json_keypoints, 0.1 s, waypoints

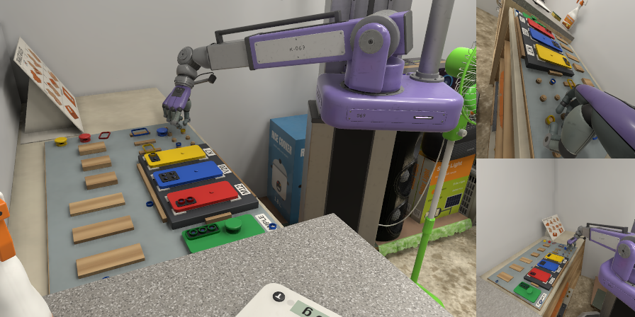R -85 -554 29, 0 0 -100, 97 -26 0, 5, tips 18 30 104, 18 65 105, 7 36 86, -8 31 78, -18 32 70. Base. Camera 1094 -257 526, -89 -8 -45, -9 100 0
{"arm": {"points": [-85.0, -553.6, 149.4, -97.0, -550.7, 29.3, -72.7, -557.3, 29.4], "thumb": [17.7, 30.4, 104.1], "index": [17.9, 65.1, 105.1], "middle": [6.6, 36.0, 86.4], "ring": [-8.3, 30.9, 78.2], "little": [-18.0, 32.3, 70.0]}, "base": [0.0, 0.0, 0.000]}

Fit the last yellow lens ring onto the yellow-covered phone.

{"arm": {"points": [-83.2, -553.5, 139.4, -95.0, -550.6, 19.3, -70.7, -557.1, 19.4], "thumb": [17.7, 30.5, 104.6], "index": [17.8, 65.0, 105.0], "middle": [6.4, 36.0, 86.1], "ring": [-8.3, 31.0, 77.5], "little": [-17.7, 32.3, 69.9]}, "base": [0.1, 0.0, 0.000]}
